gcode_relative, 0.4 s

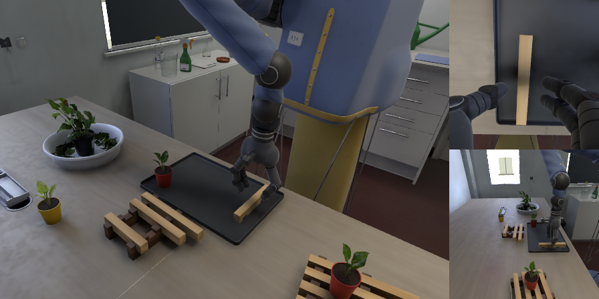R 494 130 72, 1 -3 -100, 20 -98 3, 51, tips 0 -38 176, 15 36 178, -15 36 178. Camera 1048 593 626, -58 -63 -51, -75 66 4

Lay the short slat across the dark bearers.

G91 G1 X-1.0 Y0.7 Z-7.1 A0.1 B-0.2 C0.1 S51.9
